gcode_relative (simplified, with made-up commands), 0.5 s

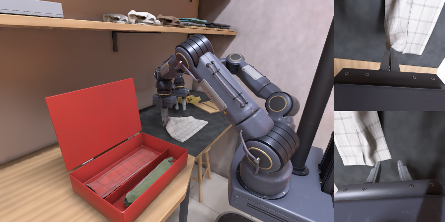R 573 -199 61, -14 0 -99, 99 -1 -14, 40. L 535 26 80, -4 0 -100, -100 0 4, 1. Base. Camera 56 736 471, 51 -77 -38, -83 -56 2

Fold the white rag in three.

T1 G91 G1 X-15.4 Y11.5 Z-31.6 A0.0 B-4.6 C9.1 S42.1
T2 G91 G1 X2.7 Y-6.7 Z-8.4 A8.8 B-0.3 C-0.4 S0.0
